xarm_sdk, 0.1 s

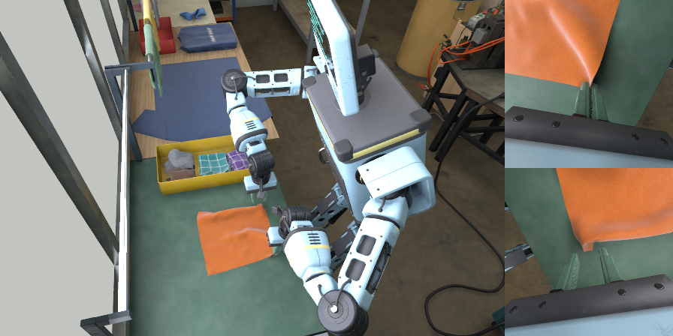R 336 -32 42, 1 1 -100, 100 5 1, 33. L 318 183 27, 21 -4 -98, -98 -1 -21, 2. Base. Camera 522 714 1086, -14 -65 -75, -98 19 2
right.set_servo_cartesian([335.5, -31.5, 42.0, 179.6, -0.5, 92.9])
right.set_gripper_position(259)
left.set_servo_cartesian([318.1, 182.7, 27.1, -167.7, -2.1, -89.9])
left.set_gripper_position(14)
base.move(0.0, 0.0, 0.0)

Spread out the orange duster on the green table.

right.set_servo_cartesian([338.7, -28.8, 28.4, 179.5, -0.6, 92.9])
left.set_gripper_position(15)
base.move(0.0, 0.1, 0.0)
